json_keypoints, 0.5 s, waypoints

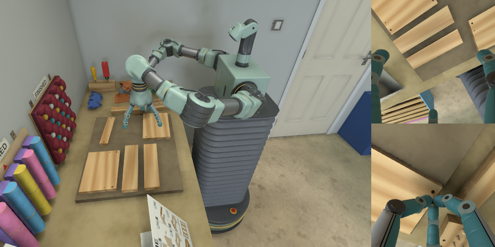R 509 -215 83, 0 0 -100, 0 -100 0, 2, tips 0 -10 145, 7 5 145, -7 4 145. L 517 199 325, 0 0 -100, 0 -100 0, 142, tips 0 82 147, 71 -41 147, -71 -41 147. Base. Camera 484 946 900, -16 -76 -63, -99 16 6
{"right": {"points": [509.1, -215.4, 203.5, 509.1, -203.9, 83.5, 509.0, -226.3, 83.4], "thumb": [0.0, -10.4, 145.3], "index": [7.4, 4.6, 145.3], "middle": [-7.3, 4.4, 145.4]}, "left": {"points": [517.2, 198.6, 445.0, 517.0, 117.6, 325.0, 516.9, 279.7, 325.0], "thumb": [0.0, 82.0, 146.6], "index": [71.1, -41.0, 146.5], "middle": [-71.1, -41.0, 146.5]}, "base": [0.0, 0.0, 0.000]}

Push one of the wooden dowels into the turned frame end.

{"right": {"points": [508.8, -214.8, 187.3, 508.9, -204.4, 67.3, 508.9, -224.4, 67.2], "thumb": [0.0, -0.6, 139.6], "index": [-5.3, -2.6, 136.8], "middle": [5.5, -2.7, 136.8]}, "left": {"points": [517.1, 198.5, 445.0, 517.0, 117.5, 325.0, 516.8, 279.6, 325.1]}, "base": [0.1, -0.1, 0.000]}
